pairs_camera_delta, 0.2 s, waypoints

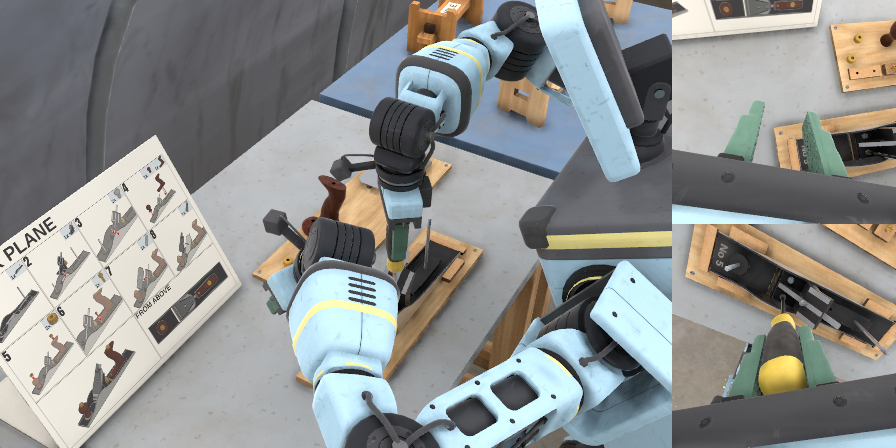R 92 30 1283, 1 77 64, -11 -63 77, 29. L -68 105 1210, -34 35 87, 79 -39 47, 38. Base. Camera 1025, 0 -78 -63

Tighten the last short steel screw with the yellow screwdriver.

R: position x=+0 y=-3 z=-2 rotation rx=+0.0 ry=+4.5 rz=+3.7 grip=-29 | L: position x=+0 y=+0 z=+0 | base forward=+0 left=+0 turn_left=+0.0
